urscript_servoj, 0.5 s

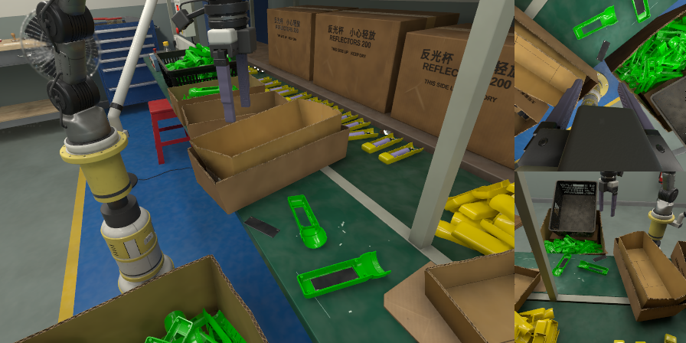R joints 6 25 8 73 1 74 -8, 489 -49 288, 1 1 -100, 3 -100 -1, 64. Camera 722 -526 481, -33 78 -54, 93 36 -6
servoj([0.1051, 0.4349, 0.1335, 1.2774, 0.0105, 1.2852, -0.1330])
rq_move(51)

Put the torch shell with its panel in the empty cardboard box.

servoj([0.1957, 0.6163, 0.1709, 1.1607, 0.0980, 1.1029, -0.4438])
